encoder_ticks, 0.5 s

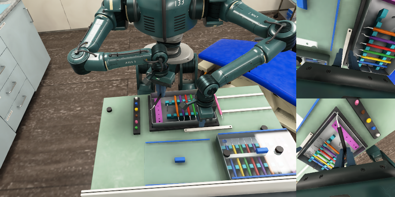R joints 78 20 -89 118 78 -93 -59, 322 -16 965, 0 0 -100, -40 -92 0, 9. L joints 90 37 -111 103 -94 70 -17, 436 150 912, -1 -1 -100, -99 -11 1, 19. Torso joints 454. Base. Camera 995 27 1647, -68 -11 -72, -7 99 -8
2930,2274,1033,3386,2936,995,1377,9,3075,2473,789,3225,976,2842,1857,19,454,0,0,2048

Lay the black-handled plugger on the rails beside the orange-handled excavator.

2885,2183,947,3306,2856,1066,1076,0,3075,2474,789,3225,976,2842,1856,19,454,0,0,2048
